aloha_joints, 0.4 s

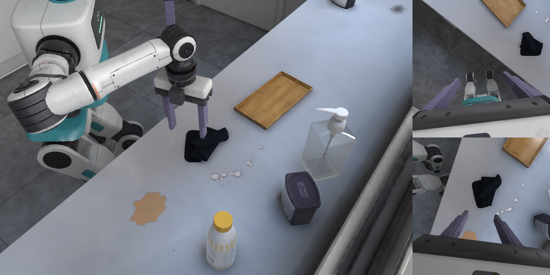R joints -17 114 32 105 -66 94 -35, 389 -405 137, 3 -1 -100, 87 -48 4, 77. L joints 134 1 -96 75 134 -98 74, 369 -51 242, 0 0 -100, 0 -100 0, 128. Torso joints 266. Camera 365 -1037 816, 8 66 -75, 99 -12 0
[2.345, 0.024, -1.672, 1.301, 2.339, -1.705, 1.289, 1.00, -0.296, 1.990, 0.555, 1.835, -1.147, 1.647, -0.604, 0.60, 0.266]

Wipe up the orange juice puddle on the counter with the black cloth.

[2.345, 0.025, -1.671, 1.302, 2.339, -1.704, 1.290, 1.00, -0.254, 2.011, 0.465, 1.904, -1.143, 1.561, -0.003, 0.52, 0.266]
